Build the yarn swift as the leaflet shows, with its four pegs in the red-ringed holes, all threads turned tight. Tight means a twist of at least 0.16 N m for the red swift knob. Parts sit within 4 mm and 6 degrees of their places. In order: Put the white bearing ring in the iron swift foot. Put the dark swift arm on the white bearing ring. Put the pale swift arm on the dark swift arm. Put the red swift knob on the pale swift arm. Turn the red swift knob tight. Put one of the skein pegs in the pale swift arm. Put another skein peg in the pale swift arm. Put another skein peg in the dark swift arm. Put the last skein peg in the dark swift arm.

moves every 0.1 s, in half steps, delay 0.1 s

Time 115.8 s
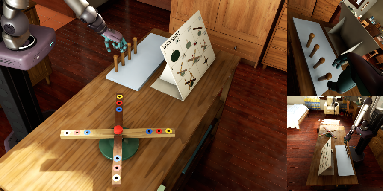C544 R466705546500600500599500513046t515516624i524577626m506578625r490540566l478539560e391581526

R496498497
hold
hold
R498520498498500500500t500503500i500498500m500498500
R498540498t501516498i499492499m500493499r500500498l501501498e542524461
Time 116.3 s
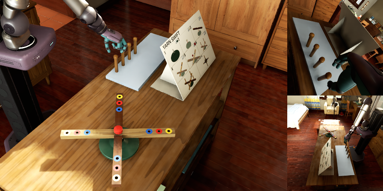C544 R466705545500600500599500513046t515516624i524577626m506578625r490540566l478539560e391581526

R496560497t500506499i500496499m500497499r501500500l501500499e561536447
R498564498t501518496i499489498m500490498r500500498l501501498e566542444
R496562499500500498500t500494501i501501500m500500501r500500501l500500501e562544453
R498554500
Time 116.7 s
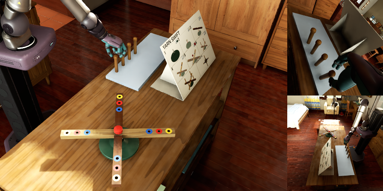C544 R466712545500600499599500513031t515526623i523572625m506573624r490540565l479539559e399586519

R496536499
hold
hold
hold
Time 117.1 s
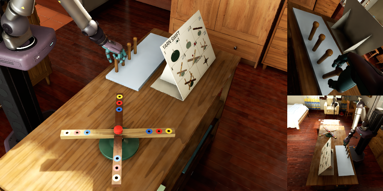C544 R466721545500600499599500513036t515521624i524572625m506573625r490540566l478539560e406591514

hold
hold
hold
hold
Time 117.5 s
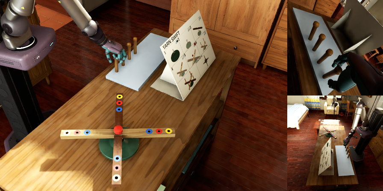C544 R466721545500600499599500513037t515521624i524573625m506573625r490540566l478539560e406591514

hold
hold
hold
hold
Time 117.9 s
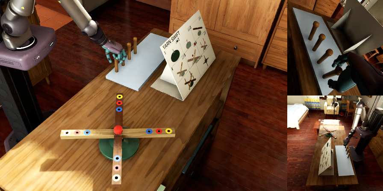C544 R466721545500600499599500513037t515521624i524573625m506573625r490540566l478539560e406591514

Rt500505500i500496500m500495500
hold
Rt500505500i500496500m500495500
Rt500504500i500496500m500495500
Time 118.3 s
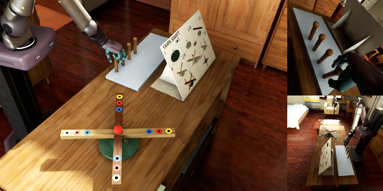C544 R466721545500600499599500513030t515524624i524570625m506569626r490540566l478539560e406591514

Rt500503500m500495500
Rt500503500i500496500m500495500
Rt499504500i500496500m500495500
Ri500496500m500495500
